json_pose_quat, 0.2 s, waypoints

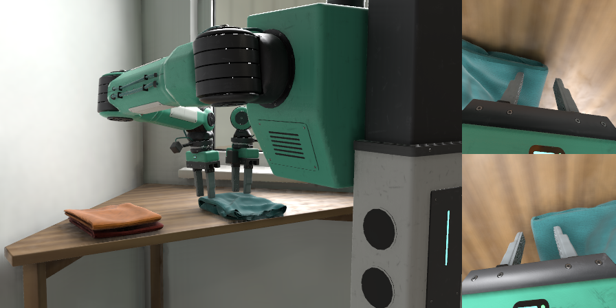R 645 -179 45, -7 7 -100, -100 1 7, 50. L 645 -55 45, -7 -7 -100, 100 0 -7, 52. Base. Camera -726 777 347, 83 -55 -12, -56 -83 1
{"right": {"position": [0.645, -0.179, 0.045], "rotation": [0.001, -0.701, 0.711, 0.048], "gripper": 0.050}, "left": {"position": [0.645, -0.055, 0.045], "rotation": [0.003, -0.705, -0.708, 0.049], "gripper": 0.052}, "base": [0.000, 0.000, 0.000]}

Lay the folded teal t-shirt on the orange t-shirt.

{"right": {"position": [0.645, -0.179, 0.030], "rotation": [-0.005, -0.701, 0.711, 0.052]}, "left": {"position": [0.644, -0.056, 0.029], "rotation": [0.007, -0.704, -0.708, 0.054], "gripper": 0.048}}
